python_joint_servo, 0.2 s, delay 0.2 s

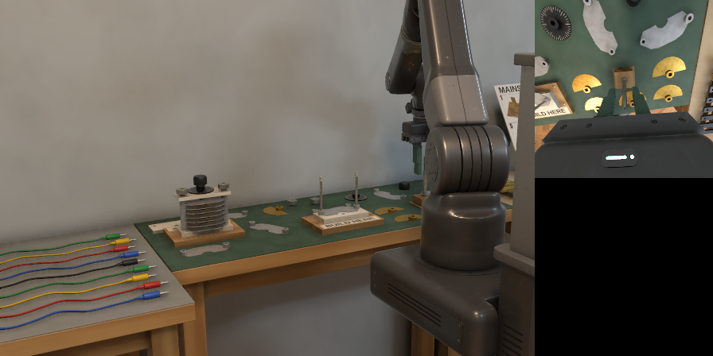R joints 22 42 87 0 51 -17, 502 -246 96, -1 0 -100, -9 -100 0, 30. Torso joints 513. Base. Camera -826 749 494, 89 -38 -25, -40 -92 -3
arm.servo_j([0.377, 0.738, 1.511, -0.004, 0.897, -0.288])
arm.gripper.move(0.030)
torso.move(0.513)
base.move(0.000, 0.000, 0.000)

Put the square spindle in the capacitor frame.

arm.servo_j([0.377, 0.772, 1.523, -0.004, 0.850, -0.288])
